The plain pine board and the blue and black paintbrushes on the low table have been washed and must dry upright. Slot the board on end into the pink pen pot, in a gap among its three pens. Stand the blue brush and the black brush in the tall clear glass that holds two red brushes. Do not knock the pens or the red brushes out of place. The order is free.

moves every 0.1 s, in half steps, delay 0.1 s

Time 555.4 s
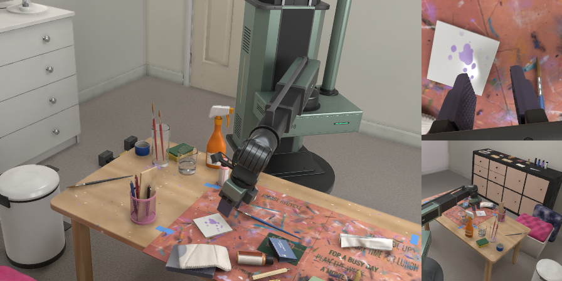C528 R528692506480597514557499582040e546645522

R533510510479500471500
R531506511479500471500
R531502511481500470500
R531496511481498470500
R531492511481498470500
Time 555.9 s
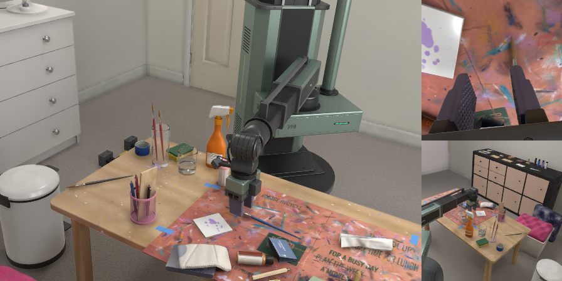C528 R537693508509599494556500583040e543645534

R528490511482498471500
R523490509485498476500
R515492509488498481500
R510494505492498488500
R507496503496500493500
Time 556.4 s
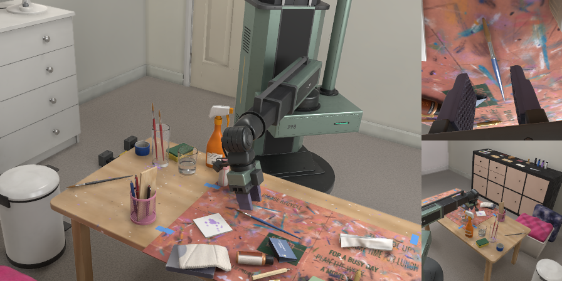C528 R542691511528594482555499584040e540645542

hold
hold
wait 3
R500510500e502508499
R500526500e502526499
R500540500e502538499
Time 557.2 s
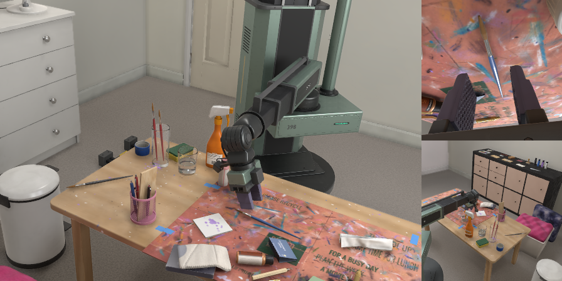C528 R543692511529594481555499583040e540647542

R500542500e500542500
R500534500e500534500
R500518500e500518500
hold
hold
